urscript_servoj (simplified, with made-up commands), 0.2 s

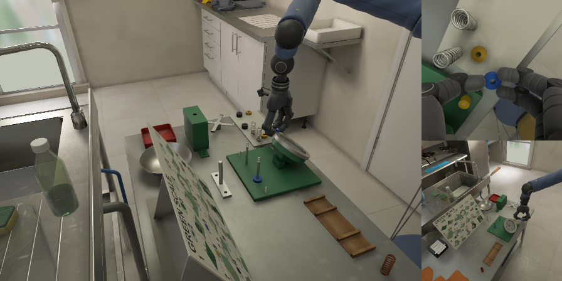R joints 124 62 -131 119 -73 8 -67, 626 -437 35, 0 0 -100, -87 -49 0, 16, tips 0 -21 158, 15 17 160, -15 18 160. Torso joints 567. Base. Camera 1150 414 650, -25 -79 -55, -95 32 -3
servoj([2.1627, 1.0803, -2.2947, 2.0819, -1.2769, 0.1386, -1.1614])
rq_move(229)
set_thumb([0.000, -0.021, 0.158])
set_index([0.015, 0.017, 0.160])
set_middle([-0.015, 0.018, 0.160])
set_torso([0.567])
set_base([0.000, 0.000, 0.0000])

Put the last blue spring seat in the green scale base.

servoj([2.1753, 1.0299, -2.2722, 2.0522, -1.2880, 0.1847, -1.1326])
rq_move(254)
set_thumb([0.000, -0.018, 0.157])
set_index([0.015, 0.015, 0.159])
set_middle([-0.015, 0.015, 0.159])
set_torso([0.569])
set_base([0.000, 0.000, -0.0004])
